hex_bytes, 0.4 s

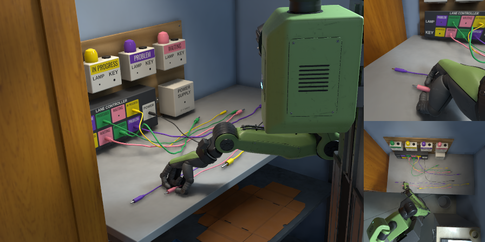R -64 639 1100, -36 85 -39, -73 0 69, 10, tips 18 29 106, 18 65 107, 6 43 74, -10 40 66. Base. Camera 1455, -2 36 93, 100 6 0

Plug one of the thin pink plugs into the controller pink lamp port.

7EA80081D800800800F9F8058447FD8027AA7FD800800800800800800800800800
